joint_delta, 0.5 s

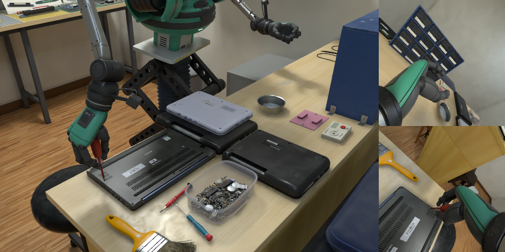R joints 16 128 -64 107 -91 41 -80, 204 -650 91, -7 22 -97, -16 -96 -21, 10, tips 16 33 124, 24 59 125, 6 56 125, -10 43 56, -22 42 51. L joints -66 59 31 137 41 22 95, 363 211 207, 37 -93 -2, -93 -36 -3, 42, tips 15 -18 124, 23 -75 126, 6 -75 125, -10 -40 66, -21 -39 60. Torso joints 228. Base. Camera 765 -1092 584, -47 72 -51, 84 54 -2

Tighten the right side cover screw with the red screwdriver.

R499495501495499500499491t501516495i498491496m500496498r500500500l500500500 L500500500500500500500501t500500500i500500500m500500500r500500500l500500500 B500500500
